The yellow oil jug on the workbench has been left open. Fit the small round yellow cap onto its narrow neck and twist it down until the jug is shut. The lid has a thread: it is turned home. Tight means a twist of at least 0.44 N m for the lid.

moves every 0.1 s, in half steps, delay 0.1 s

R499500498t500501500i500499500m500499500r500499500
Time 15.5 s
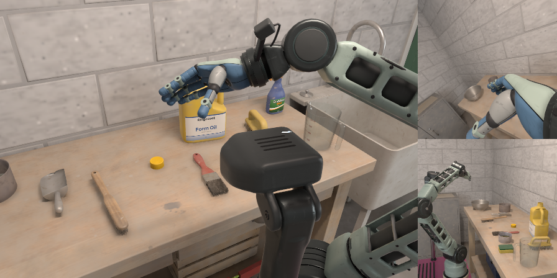C533 R490562373434548442434502575081t513490603i518589604m503590605r489590602l476588586e628590355

R496504511505500497500t500505501i500495501m500495500r500495500l500497502
R488510530511500495500t500504501i500494501
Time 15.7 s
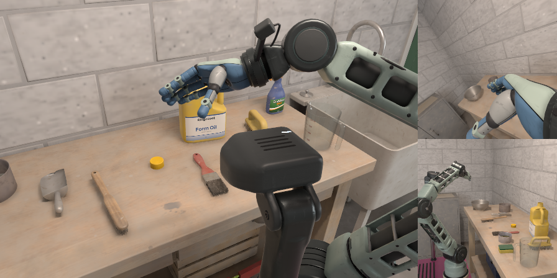C533 R490562375435549442434501575081t513491604i518587605m503588605r489588602l476587586e628590355

R481518552519502493500t500505501m500495500r500495500l500497502
R478526567526502489500t500507501i500497500m500499500r500497500l500497502
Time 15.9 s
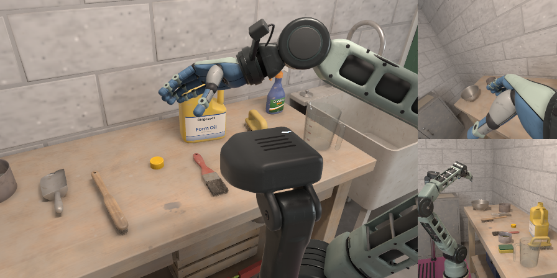C533 R488564380436555446435498576077t513494604i518583605m503585605r490585602l476585587e626588357

R473536581531504487500t500517502i500492501m500497500
R470544591533504486500t500506501i500497501m500498500
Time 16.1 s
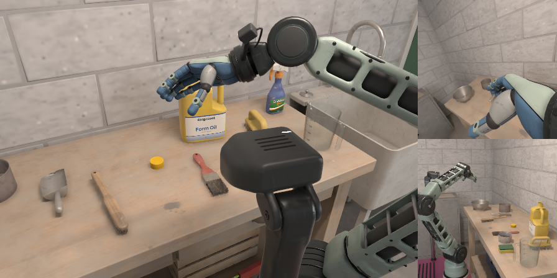C533 R486567387438561451435494576072t513498605i518582605m503584605r490583602l476583588e624587358

R471550593535504485500t500496499i500502500
R470554591538504486500
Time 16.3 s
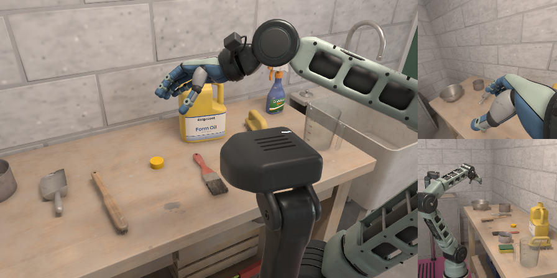C533 R482574400442573463436487575065t513503606i518579606m503582605r490583602l476583589e618583360

R470558591539504485500
R471562590538504483500
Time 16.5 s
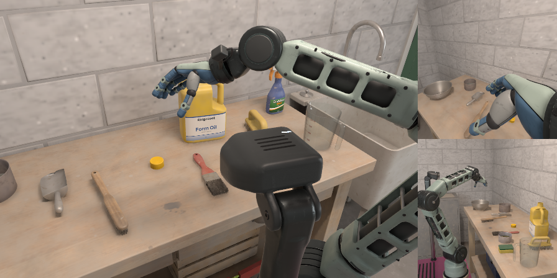C533 R479581411446580475436479574072t513498605i518582606m503582605r490583602l476583589e613581361

R472564588537504484500
R472566588538504486500
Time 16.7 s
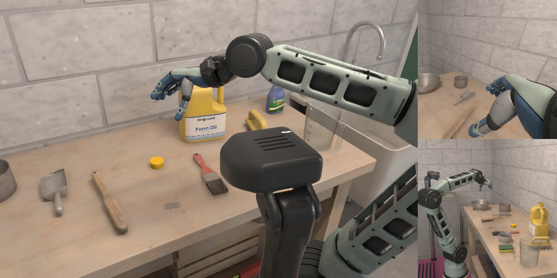C533 R476588421451586487435474571073t513497604i518582606m503582605r490583602l476583589e609579362

R473570585538504486500e455482513
R472572583537504484500
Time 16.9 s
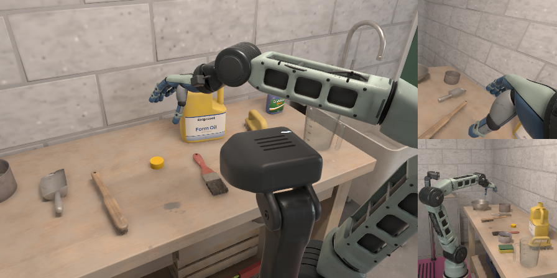C533 R474594429455589497434469569073t513497604i518582606m503582605r490583602l476583589e606578363

R472574579537504484500
R473578576538504486500
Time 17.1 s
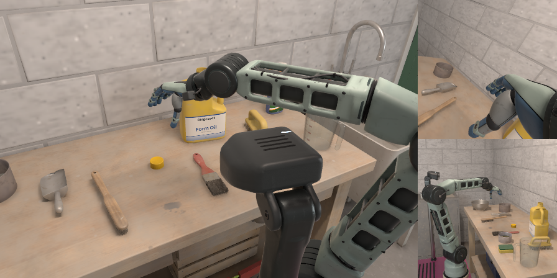C533 R471605441462592513433463564073t513497604i518582606m503582605r490583602l476583589e597575365

R473580576525502483500
R475582575505500479500
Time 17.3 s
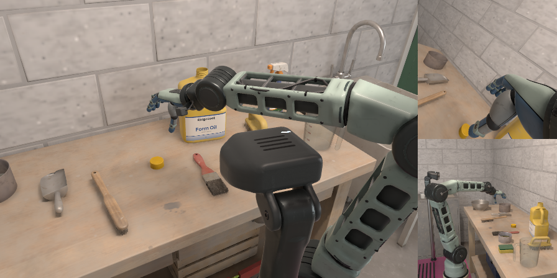C533 R468614450468592523431461560073t513497604i518582606m503582605r490583602l476583589e590573367

R475584575492500479500
R474588573485502479500
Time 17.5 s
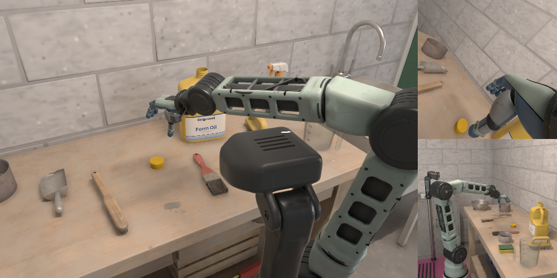C533 R466621456474594522428466561073t513497604i518582606m503582605r490583602l476583589e586572370

R473592567482502478500
R474594560482500478500
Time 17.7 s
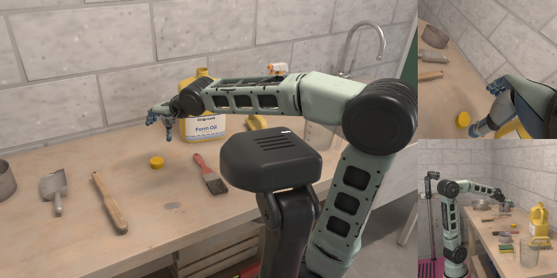C533 R463634466484598514426479564073t513497604i518582606m503582605r490583602l476583589e572570381

R476590550483500479500
R480580537484500481500
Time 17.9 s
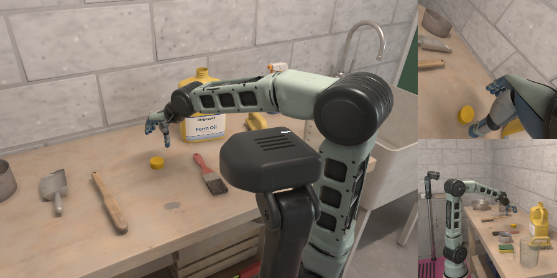C533 R461642470490599509424487564073t513497604i518582606m503582605r490583602l476583589e567570384

R486562525488500486500
R490542512494500492500
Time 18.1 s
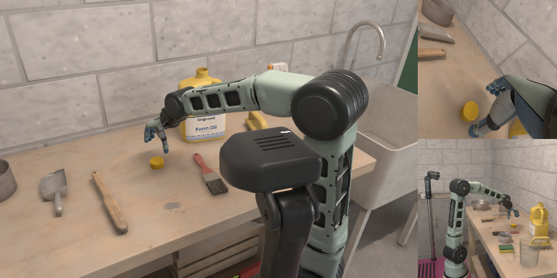C533 R459652474498600502424497565073t513497604i518582606m503582605r490583602l476583589e555572391

R495522503496500496500
R498508501
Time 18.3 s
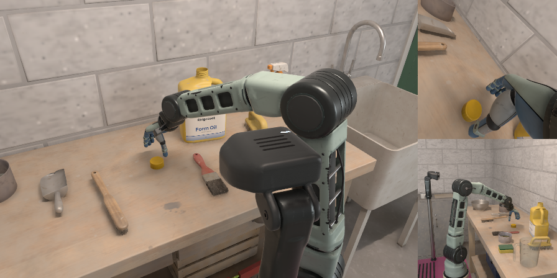C533 R458655475500600500424500565073t513497604i518582606m503582605r490583602l476583589e553572393

hold
hold
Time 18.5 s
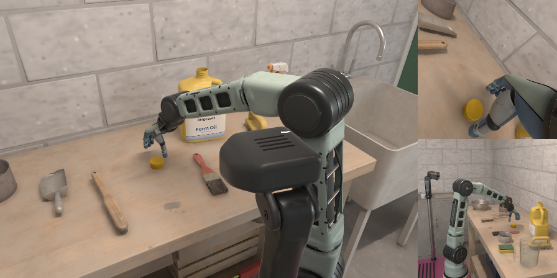C533 R458655475500600500424500565073t513497604i518582606m503582605r490583602l476583589e552572393

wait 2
R501496497
R503494496
hold
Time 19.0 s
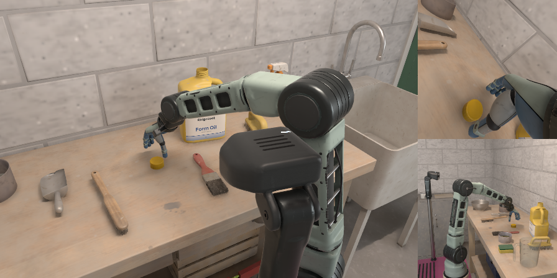C533 R458655475500600500424500565073t513497604i518582606m503582605r490583602l476583589e553572393

hold
R499500498t500501500m500499500l500501500
R497512499t500506500i500496500m500495500r500495500l500498501
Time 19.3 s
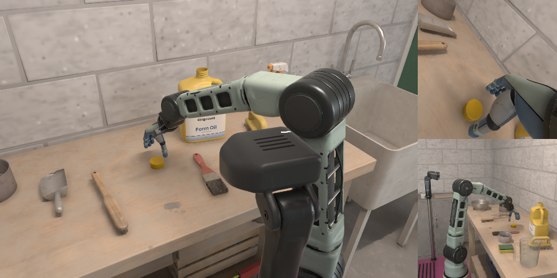C533 R459655475500600500424500565073t513497604i518582606m503582605r490583602l476583589e553572393

R497524499l501497501
R498532501t500505500i500496500m500495500r500495500l501496502
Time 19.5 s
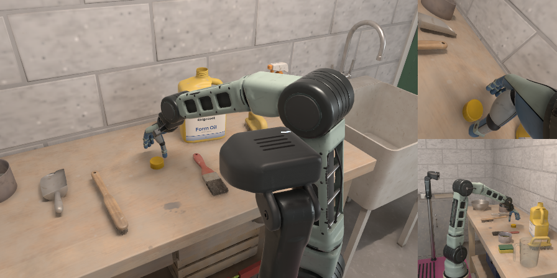C533 R458657475500600500424500565067t513500604i518580606m503579605r490580602l476582589e551572394

R498534501t500505500i500497500m500495500r500495500l500495502
R498530501t500505500i500496500m500495500r500495500l500495501
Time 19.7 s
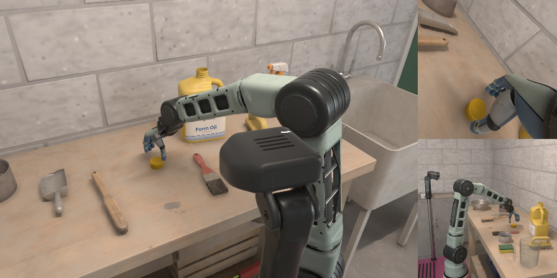C533 R458661475500600500424500565062t513503604i518578606m503577605r490577602l477578591e550573395

R497524499t500505500m500495500r500495500l500495501
R499518498t500505500i500496500m500495500r500495500l500495500
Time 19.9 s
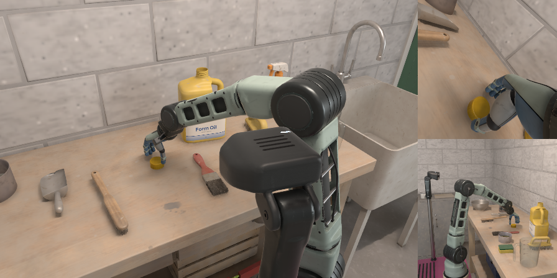C533 R458663475500600500424500565057t513505604i518576606m503574605r490575602l477576591e549573395

R501510497t500505500i500496500m500495500r500495500l500495500
R502504499t500504500i500496500m500495500r500495500l500495500
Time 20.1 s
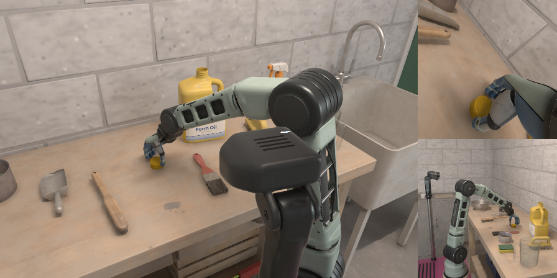C533 R457666475500600500424500565050t513509604i518573606m503570605r490571602l477571592e548573396

Rt500504500i500496500m500495500r500495500l500495500
Rt500499500i500496500m499500500r500495500l500495500
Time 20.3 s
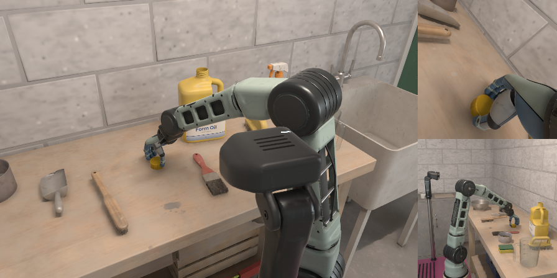C533 R457667475500600500424500565047t513511604i518571606m504568605r490569602l477569592e548573396

Ri500496500m500501500r500495500l500495500
Ri500495500r500495500l500495500
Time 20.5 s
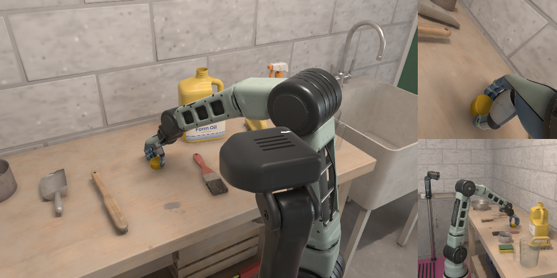C533 R457667475500600500424500565045t513510605i518568606m503568605r490565602l477565592e548573396

R501498497i500495500r500495500l500495500
Ri500495500r500495500l500495500
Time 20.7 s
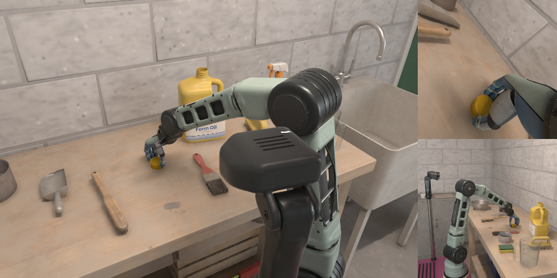C533 R457667475500600500424500565046t513509604i518566606m503569605r490562602l477562592e548573396

Rt500508500i500498500m500498500r500501500l500502500
Rt501516498i500496499m500496499l500504500
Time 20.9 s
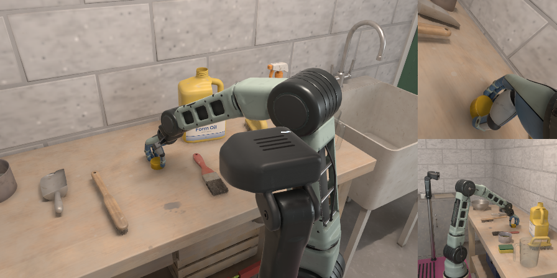C533 R457667475500600500424500565046t513508604i518564606m503569605r490559602l477559592e548573396

Rt501521497i500493498m500495499
R501494497t501518497i500490498r500499500
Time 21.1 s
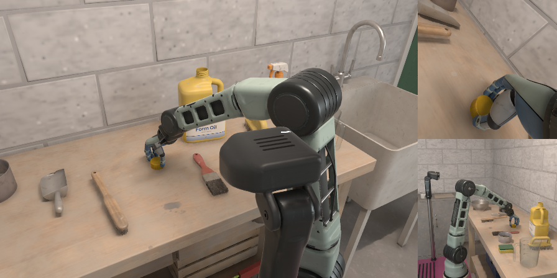C533 R457667475500600500424500565042t513512604i518566606m503568605r490562602l477562592e548573396

R501478497t501518497i499487498m500493499r500496499l500499500
R502458499m500492499r500495499l500498500
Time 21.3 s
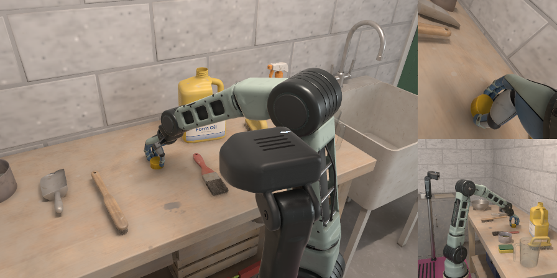C533 R457666475500600500424500565041t513513604i518566605m503568605r490562602l477563592e549573396

R503436501504500504500i499488498
R505420502511500508500m500494499
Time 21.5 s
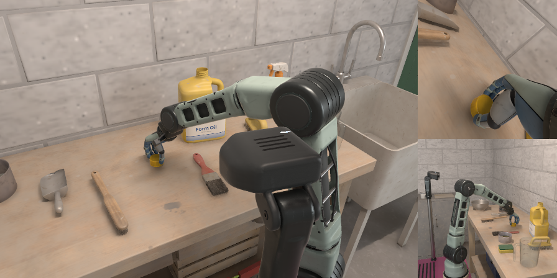C533 R457662475500600500424500565041t513512604i518565605m503567605r489561602l477562592e550573395

R509406504514500511500
R513402507517500512500
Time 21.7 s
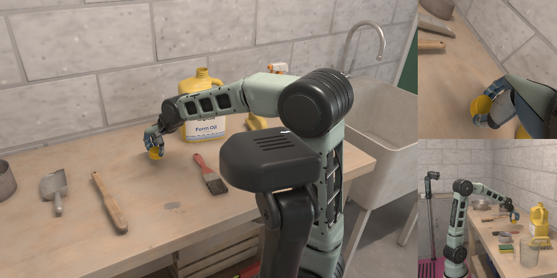C533 R458651476496600505424494564041t514512605i517564605m503566605r489560602l477561592e556571391

R515398513519500515500
R517398516519498515500t499519496
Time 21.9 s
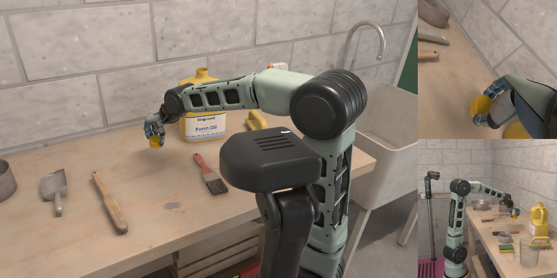C533 R459643477493599510424488564041t514512605i517564605m503566605r489560602l477561592e559571389

R521398521518498513500
R526402525518500513500
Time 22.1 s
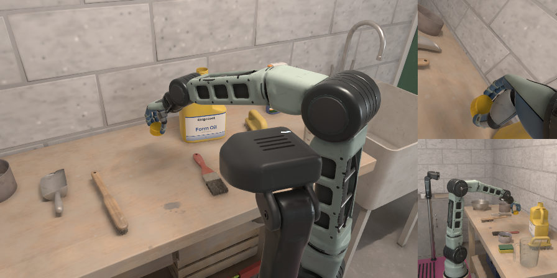C533 R460632479487598517425479562041t514512605i517564605m503566605r489560602l477561592e563571387

R528406529518500513500
R530406534515498513500
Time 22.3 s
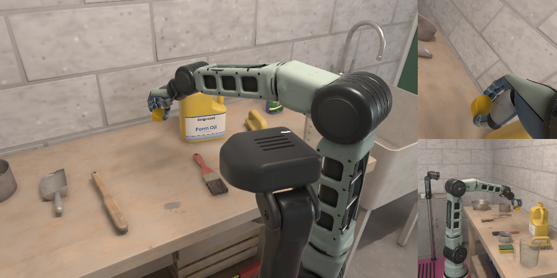C533 R464619483481595525426469560041t513512604i517564605m503566605r489560602l477561592e568570384

R532410542504498503500
R536416549489500492500
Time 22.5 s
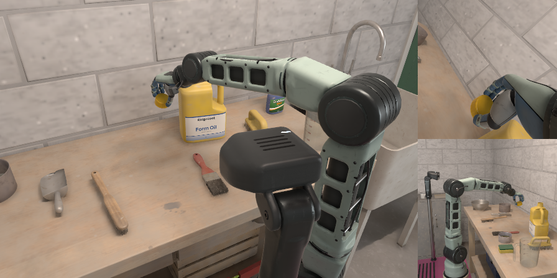C533 R466611486477593529427464558041t513512604i517564605m503566605r489560602l477561592e570570383

R539424555483500488500
R544430561484498486500
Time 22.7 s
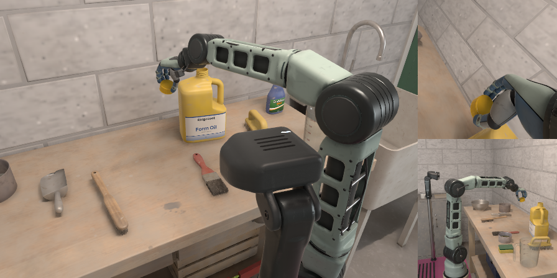C533 R471600493481595524426470560041t513512604i517564605m503566605r489560602l477561592e565570387

R547438568484498486500
R553446574482500487500
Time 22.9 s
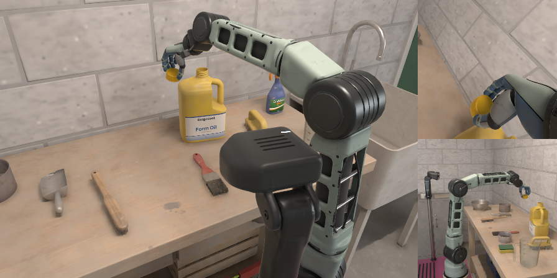C533 R475594498485597519424476561041t513512604i517564605m503566605r489560602l477561592e562571390

R555462578482500487500
R556478580484498486500
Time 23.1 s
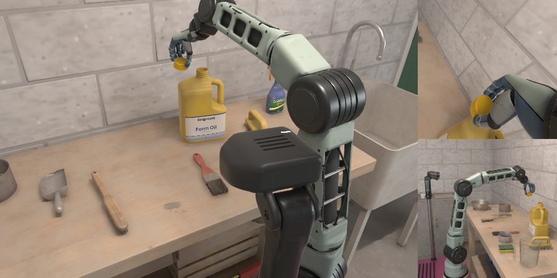C533 R483588509491599511423487562041t513512604i517564605m503566605r489560602l477561592e552573402

R552492572486498489500
R547502563488500490500e461528573
